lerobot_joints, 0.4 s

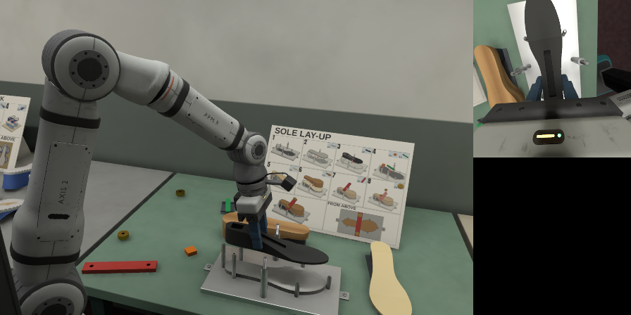R joints 55 10 118 -11 46 62, 289 -386 120, -6 -17 -98, -94 33 0, 37. Torso joints 379. Base. Camera -472 -333 631, 93 1 -38, 2 -100 2
{"j1.pos": 55.3, "j2.pos": 10.2, "j3.pos": 117.7, "j4.pos": -11.3, "j5.pos": 46.4, "j6.pos": 61.7, "grip.pos": 33, "t1.pos": 379.3, "forward.pos": 0.0, "left.pos": 0.0, "turn_left.pos": 0.0}

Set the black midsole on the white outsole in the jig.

{"j1.pos": 55.1, "j2.pos": 12.5, "j3.pos": 118.6, "j4.pos": -12.4, "j5.pos": 44.2, "j6.pos": 63.7, "grip.pos": 30, "t1.pos": 379.4, "forward.pos": 0.0, "left.pos": 0.0, "turn_left.pos": 0.0}
